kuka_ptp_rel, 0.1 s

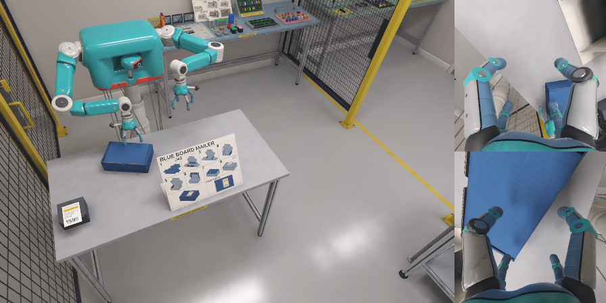R joints 60 33 -78 108 51 -87 -48, 398 -106 963, 22 -6 -97, -68 70 -20, 110, tips 0 -62 123, 61 0 123, 0 62 123, -61 0 123. L joints 73 55 -61 112 -97 93 80, 445 201 1151, 13 0 -99, 98 18 12, 99, tips 0 56 123, 56 0 123, 0 -56 123, -57 0 123. Torso joints 612. Base. Camera 1692 -203 2185, -59 34 -74, 44 89 5

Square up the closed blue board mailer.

R: PTP_REL {A1 -0.84, A2 -1.02, A3 -0.17, A4 1.34, A5 -2.04, A6 -1.88, A7 5.11}
R: GRIP(110.1)
L: GRIP(99.3)
